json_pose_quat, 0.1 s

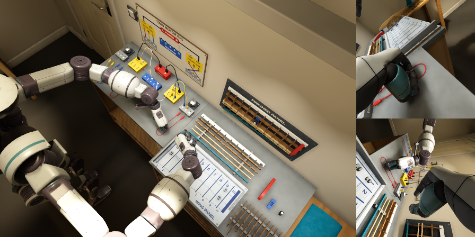R 665 -535 202, 74 10 -66, -1 99 14, 14, tips 22 34 153, 23 82 155, 8 54 93. L 646 -298 -13, 1 0 -100, 15 99 0, 0, tips 24 -50 134, 28 -66 135, 8 -53 89. Base. Camera 286 -821 1421, 30 31 -90, 70 -71 -1
{"right": {"position": [0.665, -0.535, 0.202], "rotation": [0.405, 0.024, 0.912, 0.064], "gripper": 0.014, "thumb": [0.022, 0.034, 0.153], "index": [0.023, 0.082, 0.155], "middle": [0.008, 0.054, 0.093]}, "left": {"position": [0.646, -0.298, -0.013], "rotation": [0.003, 0.075, 0.997, 0.001], "gripper": 0.000, "thumb": [0.024, -0.050, 0.134], "index": [0.028, -0.066, 0.135], "middle": [0.008, -0.053, 0.089]}, "base": [0.000, 0.000, 0.000]}

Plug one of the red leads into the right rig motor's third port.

{"right": {"thumb": [0.021, 0.034, 0.153], "middle": [0.008, 0.055, 0.093]}, "left": {"position": [0.646, -0.296, -0.016], "rotation": [0.003, 0.075, 0.997, 0.003], "thumb": [0.026, -0.062, 0.127], "index": [0.029, -0.055, 0.130], "middle": [0.008, -0.054, 0.085]}}
